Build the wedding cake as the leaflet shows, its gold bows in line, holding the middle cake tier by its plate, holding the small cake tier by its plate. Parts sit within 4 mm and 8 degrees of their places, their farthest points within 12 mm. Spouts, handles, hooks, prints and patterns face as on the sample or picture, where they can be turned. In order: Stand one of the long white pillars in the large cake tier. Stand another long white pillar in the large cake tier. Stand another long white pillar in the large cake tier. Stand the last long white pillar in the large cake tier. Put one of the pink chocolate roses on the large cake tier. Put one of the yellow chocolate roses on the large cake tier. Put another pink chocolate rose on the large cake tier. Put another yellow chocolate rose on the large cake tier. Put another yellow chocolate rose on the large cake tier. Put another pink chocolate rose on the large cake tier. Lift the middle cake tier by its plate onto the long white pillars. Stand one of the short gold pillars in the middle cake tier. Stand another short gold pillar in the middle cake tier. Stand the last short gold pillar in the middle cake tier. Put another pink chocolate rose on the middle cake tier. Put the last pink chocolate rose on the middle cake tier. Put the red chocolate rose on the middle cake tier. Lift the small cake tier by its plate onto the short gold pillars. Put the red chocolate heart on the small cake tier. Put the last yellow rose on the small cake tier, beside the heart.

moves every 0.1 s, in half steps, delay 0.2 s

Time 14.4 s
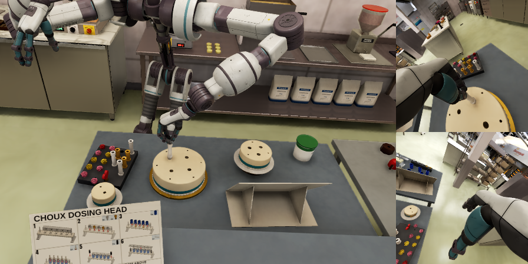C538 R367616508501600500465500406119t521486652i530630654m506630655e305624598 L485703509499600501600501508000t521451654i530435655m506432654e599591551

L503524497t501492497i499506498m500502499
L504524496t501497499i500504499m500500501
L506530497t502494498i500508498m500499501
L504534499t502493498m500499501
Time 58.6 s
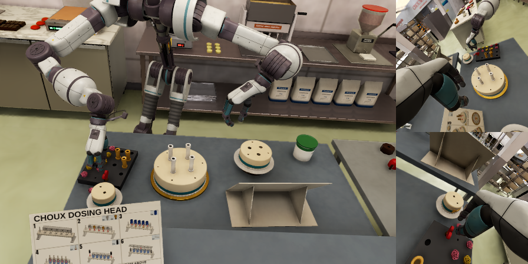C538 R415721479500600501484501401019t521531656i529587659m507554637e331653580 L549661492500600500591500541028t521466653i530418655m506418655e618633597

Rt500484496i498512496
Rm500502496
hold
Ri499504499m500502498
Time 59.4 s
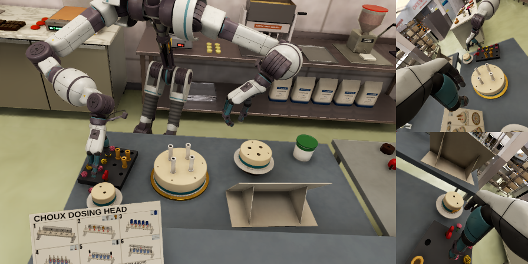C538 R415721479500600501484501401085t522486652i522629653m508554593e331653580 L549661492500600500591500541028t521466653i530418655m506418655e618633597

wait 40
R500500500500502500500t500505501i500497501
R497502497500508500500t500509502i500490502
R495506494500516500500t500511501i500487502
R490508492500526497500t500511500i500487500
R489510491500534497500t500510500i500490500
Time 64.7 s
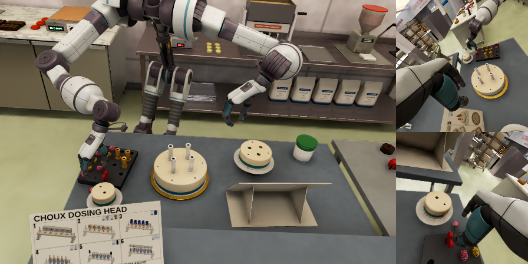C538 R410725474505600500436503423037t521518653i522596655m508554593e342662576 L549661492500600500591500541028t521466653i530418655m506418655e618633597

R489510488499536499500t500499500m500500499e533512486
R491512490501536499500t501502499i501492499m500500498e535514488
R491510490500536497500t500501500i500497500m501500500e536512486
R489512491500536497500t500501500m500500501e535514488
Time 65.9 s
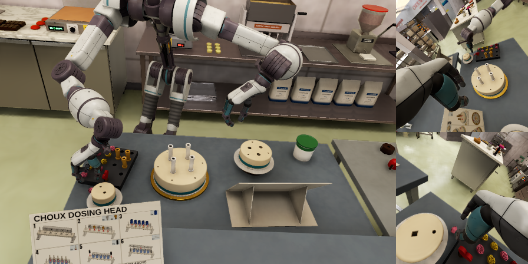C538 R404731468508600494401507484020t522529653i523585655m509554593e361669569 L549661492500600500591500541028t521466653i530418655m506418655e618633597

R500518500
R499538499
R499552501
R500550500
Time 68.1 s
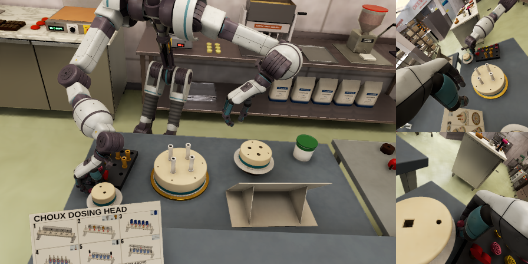C538 R404749468508600494401507484011t521536653i523580655m509554593e365675571 L549661492500600500591500541028t521466653i530418655m506418655e618633597

R500428500500492500500m500500496e471472494
R503422506500484500500t500504499m500500496e459468497
R509428516500474500500t500505499i500496499m500500496e453472505
R518444526501466499500t500506499i500495499m500500496e451480512
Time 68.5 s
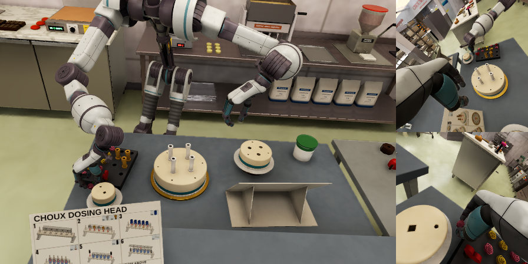C538 R404740468508600494402507482010t521536653i524579655m509554589e362672570 L549661492500600500591500541028t521466653i530418655m506418655e618633597

R527458535501464499500i501494499m500500496e454486517
R532468541500462500500t501506499i501493499m500500496e456490520
R536474546500462500500m500500497e459492521
R537482547501462499500t501507498m500501497e462494521
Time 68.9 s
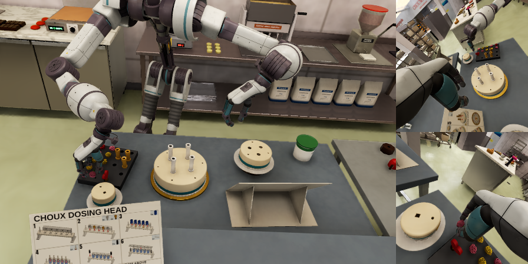C538 R408727473509600496408507461009t521537653i523579655m509554584e352667573 L549661492500600501591500541028t521466653i530418655m506418655e618633597

R539488549501462499500e465496521
R537490550500462500500e466494522
R538494552499462499500e471494521
R537494550500464497500e472494520
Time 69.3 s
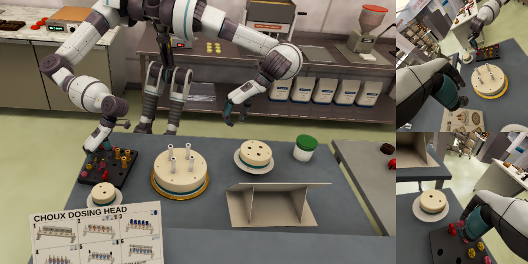C538 R414723482509600498421506439009t521537653i523579655m509555580e344665577 L549661492500600500591500541028t521466653i530418655m506418655e618633597

R538498552501464499500e475496517
R540498550500462500500e477496516
R540500550500462500500e477496516
R537500550501464499500e479494516
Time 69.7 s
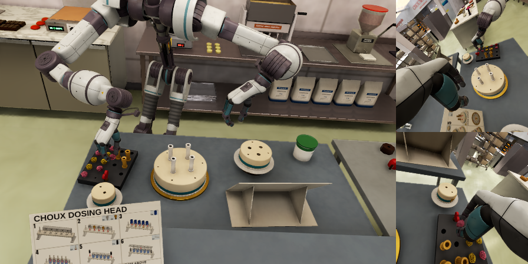C538 R424721495510600500444506418009t521537653i523579655m509555580e337664581 L549661492500600500591500541028t521466653i530418655m506418655e618633597

R538504552501462499500e481494515
R540504550500462497500e481494515
R540508550500462497500e484496512
R539508549500462500500e485496511
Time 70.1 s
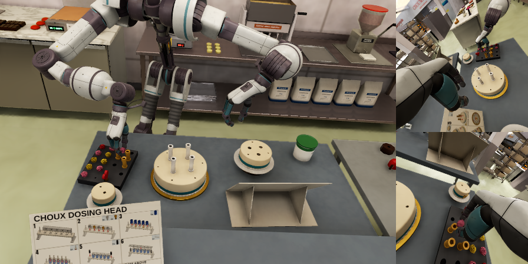C538 R431721504509600503465505406009t521537653i523579655m509555580e333663584 L549661492500600500591500541028t521466653i530418655m506418655e618633597

R537512550500464500500e488496511
R537514547500464497500e490496509
R537520547500462497500e490498507
R534526547500462500500e494500505
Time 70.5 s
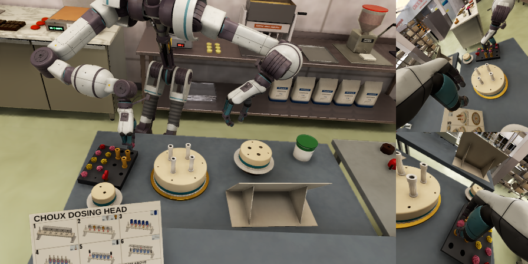C538 R441723517508600505496505400009t521537653i523579655m509555580e330662586 L549661492500600500591500541028t521466653i530418655m506418655e618633597

R535530544500462500500e497500506
R533534540501464499500e498500504
R528546537501464499500e497502503
R523552531499462499500e497500500
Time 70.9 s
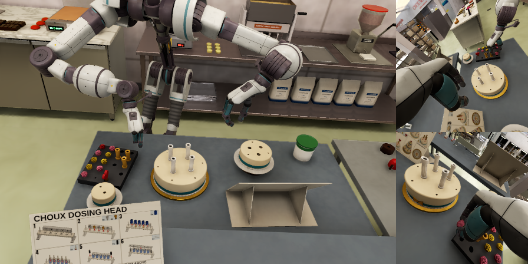C538 R448728527506600506525504403009t521537653i523579655m509555580e329662587 L549661492500600500591500541028t521466653i530418655m506418655e618633597

R516558521499462499500
R511560512501464499500
R504558504501474499500
R501550501500486500500
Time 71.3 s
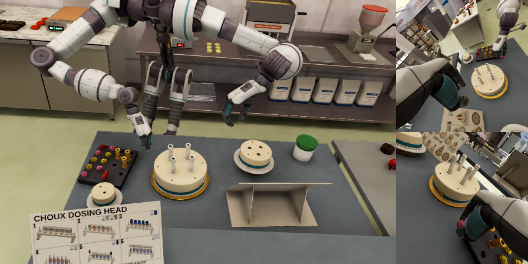C538 R453739534504600507550504414009t521537653i523579655m509555580e329662587 L549661492500600500591500541028t521466653i530418655m506418655e618633597

R500532500
hold
R499500499
Rt502506499i501493498m500500499
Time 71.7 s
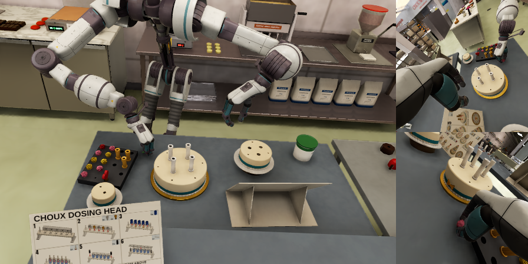C538 R454749535503600508561504421009t521537653i523579655m509555580e330663587 L549661492500600500591500541028t521466653i530418655m506418655e618633597

Rt501504499i501494498
Rt500502500i500498500
Rt499500500i500501500m500500501
Ri500501500
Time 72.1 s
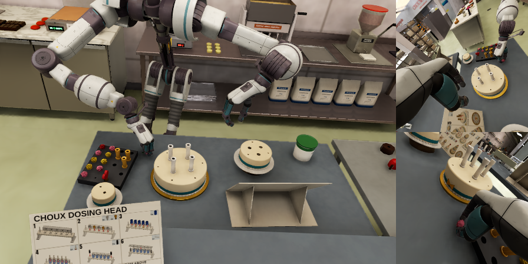C538 R454749535503600508561504421010t522537653i523579655m509555579e330664587 L549661492500600500591500541028t521466653i530418655m506418655e618633597

Rt500499500i500501500
Ri500501500
R500502500t500497500i499503500
Rt500493500i499507500m500500502
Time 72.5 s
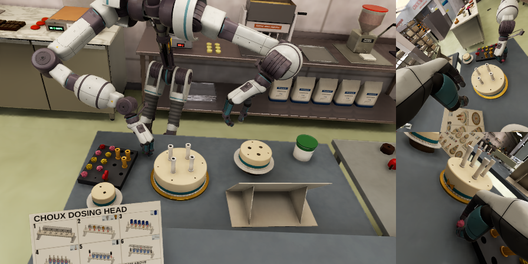C538 R454749535503600508561504421012t521536653i523581655m509555580e330664587 L549661492500600500591500541028t521466653i530418655m506418655e618633597

R500500500t500493500i499507500m500500507
Rm500500507
Rm500500507
Rm500500503
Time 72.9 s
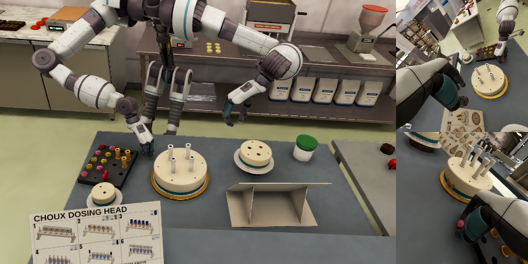C538 R454749535503600508561504421021t521530653i522587655m509555583e330664587 L549661492500600500591500541028t521466653i530418655m506418655e618633597

R500500500499500501500m500500503
R504500502494502511500m500500503e513504491
R507500505486506523500
R510500505483510529500m500500502
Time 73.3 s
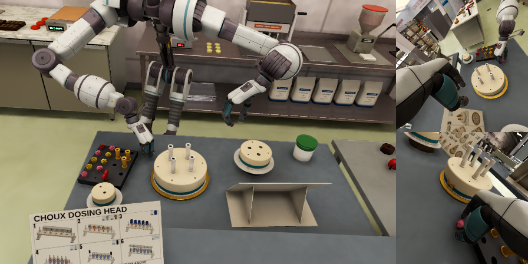C538 R454749535503600507561504421023t521528653i522589655m509555589e330664587 L549661492500600500591500541028t521466653i530418655m506418655e618633597

R512500505481510530500m500499502
R508502503481510530500
R508502503480508532500e555518469
R508502503480508532500e560516468
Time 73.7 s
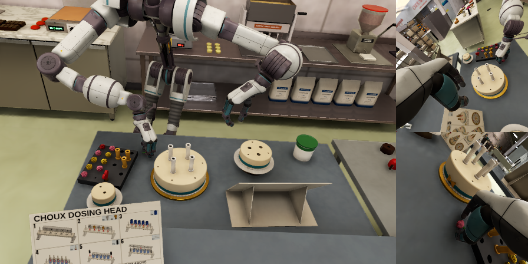C538 R455749535485599497555506417023t521528653i522589655m509555592e338668584 L549661492500600500591500541028t521466653i530418655m506418655e618633597

R508504503481510530500i500499499e564518469
R510504505481510530500
R508504503480510532500
R508502503481510533500i500501500
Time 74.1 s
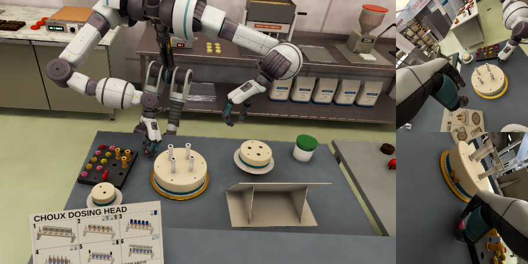C538 R455749535464592485548505413023t521528653i522588655m509554593e349672578 L549661492500600500591500541028t521466653i530418655m506418655e618633597

R507504505483510532500
R508504503481510530500e572514478
R506506503483508529500e568512479
R504502502488504519500
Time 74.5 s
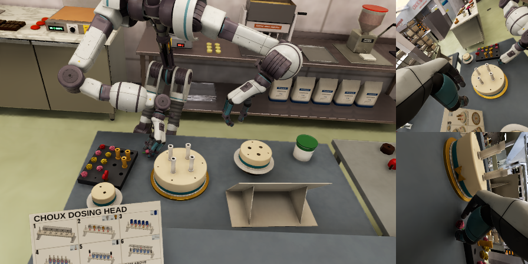C538 R456749535443579477541503409022t521528653i522588654m509554593e364676573 L549661492500600500591500541028t521466653i530418655m506418655e618633597

hold
hold
hold
R501502501501504501500t501501500
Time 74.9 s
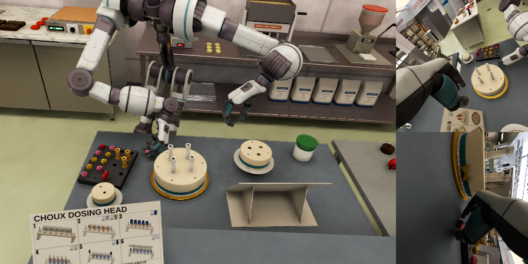C538 R456749535433569473538500407023t521528653i522588654m509554593e373678571 L549661492500600500591500541028t521466653i530418655m506418655e618633597

R501502501501508501500t501505500i500497500
R501502501500506500500
R500496500t500504500i500497500
R500474500t499503500i500497500
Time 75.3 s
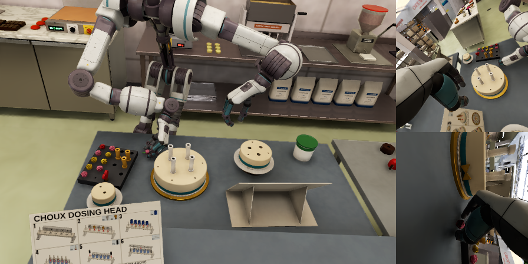C538 R456750536431568475535501406021t521530653i522588654m509554593e374679571 L549661492500600500591500541028t521466653i530418655m506418655e618633597

R499452499500500497500t499503500i500497500e489480488
R500442494506500486500t500503500i500497500e469474493
R501444489511500474500t500503500i500497500e452478503
R501450480512498468500t500503500i500497500
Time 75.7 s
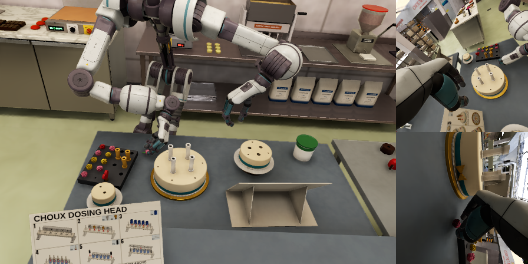C538 R456745536432569475534500406014t521535653i523584654m509554593e373677570 L549661492500600500591500541028t521466653i530418655m506418655e618633597

R503458473513498467500t500503500i500497500
R505462466515500465500t500503500i500497500
R508468464515500465500t500503500i500497500
R508470461513498464500t500503500i500496500e451486517
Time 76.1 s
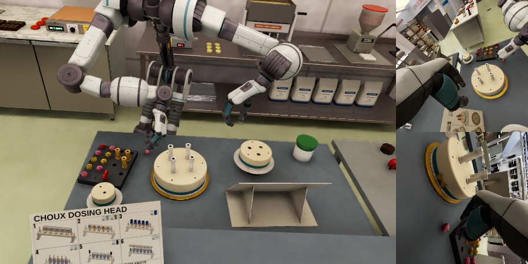C538 R457734532448584482535501406008t521538653i523580654m509554593e362673572 L549661492500600500591500541028t521466653i530418655m506418655e618633597

R508474461513498464500t500503500e454486517
R508476458513498464500t500504500i500496500
R508480458515498463500i501496500
R506480456515500463500t500504500i501496500
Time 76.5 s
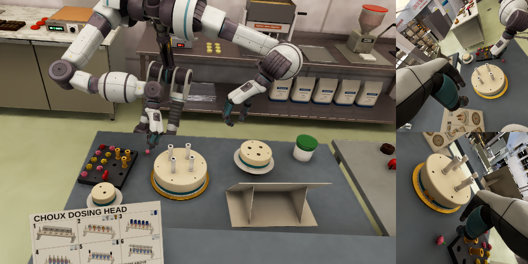C538 R460728524472596491536502407003t521542653i524576655m509554593e352671575 L549661492500600500591500541028t521466653i530418655m506418655e618633597

R508482455513500464500t500504500i501496500
R508484455513498464500t500504500i500496500
R509486457513498464500t500504500i500496500e480498513
R509488457513500464500t500504500i500496500
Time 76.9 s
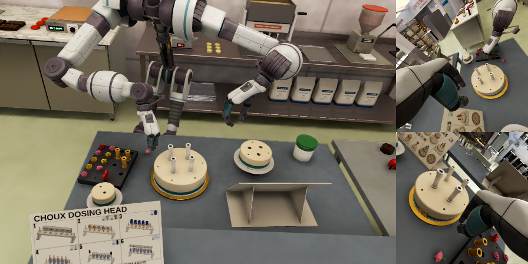C538 R463724516498600502537502407000t522546653i525571655m509554593e346670579 L549661492500600500591500541028t521466653i530418655m506418655e618633597

R508488455515500463500i501496500
R508490455515500463500t500502499m500500499
R509492454513498464500t500507498i501493498m500500497
R511494455513498464500t500505499i500496499m500499496
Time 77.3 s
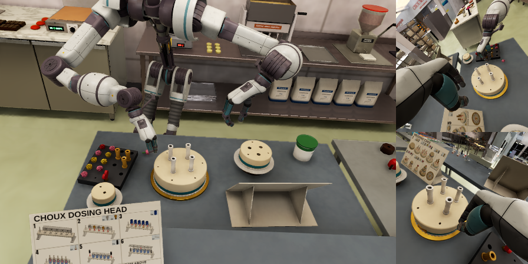C538 R467720507524596512538502408000t522550653i525568655m509554593e343670581 L549661492500600500591500541028t521466653i530418655m506418655e618633597

R512494454513500464500t500504499m500500496
R511502455513500464500m500500496
R509508457512500465500t500504499i501495499
R506524471510500475500m500501498
